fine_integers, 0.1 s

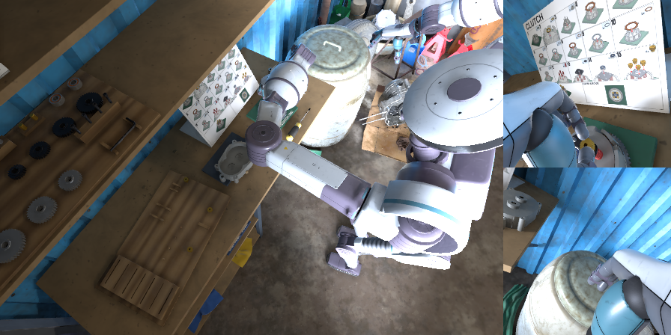R 299 -654 151, 0 0 -100, 94 -35 0, 119, tips 21 -14 152, 30 130 154, 6 130 155. L 688 -253 95, 0 1 -100, -78 -63 -1, 4, tips 25 -39 133, 27 -73 135, 9 -54 87. Base. Camera 324 556 1185, 23 -37 -90, -89 -44 -5
29934,-65391,15105,-25802,-17915,81,11900,2130,-1358,15191,2992,12958,15360,576,13026,15451,68791,-25267,9500,-28220,13512,13,408,2471,-3906,13332,2731,-7299,13547,889,-5410,8698,0,0,0

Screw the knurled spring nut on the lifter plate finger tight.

29925,-65352,15137,-25806,-17917,91,11900,2125,-1353,15192,2996,12954,15362,572,13023,15453,68919,-25131,9443,-25130,18702,41,0,2547,-4813,12956,2903,-6336,13123,888,-5405,8440,-2,-1,-2
